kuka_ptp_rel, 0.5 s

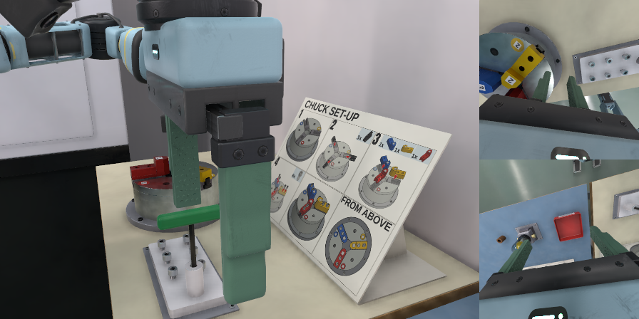R joints 4 113 16 125 -66 85 -142, 312 -388 300, 0 0 -100, 0 100 0, 110. L joints 107 38 -104 109 -88 79 45, 421 160 151, 1 0 -100, -44 -90 0, 32. Torso joints 509. Base. Camera 255 -598 413, 34 89 -31, 93 -36 -2

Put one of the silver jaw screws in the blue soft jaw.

R: PTP_REL {A1 -0.02, A2 0.01, A3 0.00, A4 0.05, A5 0.00, A6 -0.02, A7 0.04}
L: PTP_REL {A1 -8.45, A2 -12.80, A3 -1.71, A4 -3.33, A5 -7.94, A6 -4.29, A7 46.57}
L: GRIP(32.0)
